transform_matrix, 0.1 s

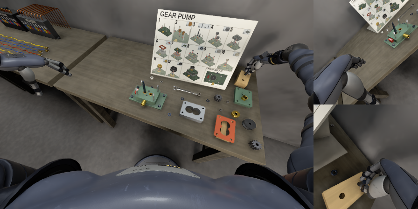R 676 -570 924, 0 0 -100, 100 0 0, 4, tips 14 36 124, 24 56 126, 7 54 125, -10 40 63, -21 39 57. L 400 399 1093, 0 0 -100, -87 50 0, 96, tips 15 12 123, 21 -106 124, 4 -106 125, -13 -107 122, -28 -104 102. Base. Head 1 58. Camera 119 1 1406, 52 1 -85, 2 -100 0
right matrix: 0.004 1.000 0.003 0.676 1.000 -0.004 0.003 -0.570 0.003 0.003 -1.000 0.924; gripper: 0.004; thumb: 0.014 0.036 0.124; index: 0.024 0.056 0.126; middle: 0.007 0.054 0.125; ring: -0.010 0.040 0.063; little: -0.021 0.039 0.057
left matrix: -0.497 -0.868 0.002 0.400 -0.868 0.497 -0.003 0.399 0.001 -0.003 -1.000 1.093; gripper: 0.096; thumb: 0.015 0.012 0.123; index: 0.021 -0.106 0.124; middle: 0.004 -0.106 0.125; ring: -0.013 -0.107 0.122; little: -0.028 -0.104 0.102
base: 0.000 0.000 0.000
head: 0.023 1.019

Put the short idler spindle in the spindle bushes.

right matrix: 0.005 1.000 0.004 0.675 1.000 -0.005 0.003 -0.570 0.003 0.004 -1.000 0.935; gripper: 0.000; thumb: 0.016 0.045 0.122; index: 0.023 0.051 0.124; middle: 0.007 0.052 0.124; ring: -0.010 0.040 0.061; little: -0.021 0.040 0.055
left matrix: -0.497 -0.868 0.002 0.400 -0.868 0.497 -0.003 0.399 0.002 -0.003 -1.000 1.093
